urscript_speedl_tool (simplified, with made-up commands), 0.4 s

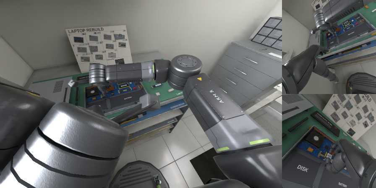R -200 416 379, 0 100 0, -34 0 94, 8, tips 18 30 107, 18 62 107, 6 44 65, -10 42 57, -21 41 52. L -102 289 107, 0 100 0, 60 0 -80, 96, tips 15 12 123, 21 -106 124, 4 -106 125, -13 -107 122, -28 -104 102. Base. Head -11 41. Camera 460, 2 74 67, 100 -2 0

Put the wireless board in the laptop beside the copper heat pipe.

right: speedl(in_tool([0.020, 0.002, 0.037, 0.00, 0.00, 0.00]), a=5)
right: rq_move(255)
right: set_thumb([-0.001, 0.002, 0.000])
right: set_index([0.000, 0.000, 0.000])
right: set_middle([0.000, 0.000, -0.002])
right: set_ring([0.000, 0.000, 0.000])
right: set_little([0.000, 0.000, 0.000])
left: speedl(in_tool([0.001, 0.000, 0.000, 0.00, 0.01, 0.00]), a=5)
left: rq_move(0)
left: set_thumb([0.000, 0.000, 0.000])
left: set_index([0.000, 0.000, 0.000])
left: set_middle([0.000, 0.000, 0.000])
left: set_ring([0.000, 0.000, 0.000])
left: set_little([0.000, 0.000, 0.000])
set_base([0.000, 0.000, 0.000])
set_head([0.00, 0.00])
